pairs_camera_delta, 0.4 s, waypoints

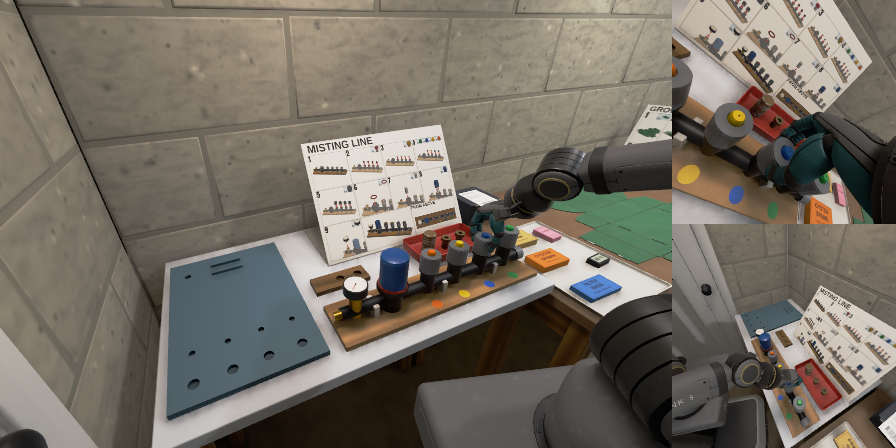R 314 38 649, 3 87 50, -20 -48 85, 30, tips 12 19 104, 21 61 105, 5 61 105. Camera 1283, -3 -87 -50

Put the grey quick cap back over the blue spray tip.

position x=+0 y=+9 z=+4 rotation rx=-0.4 ry=-0.6 rz=-0.5 grip=-14 thumb thumb_x=+3 thumb_y=+29 thumb_z=-11 index index_x=-3 index_y=-15 index_z=-4 middle middle_x=+0 middle_y=-15 middle_z=-5
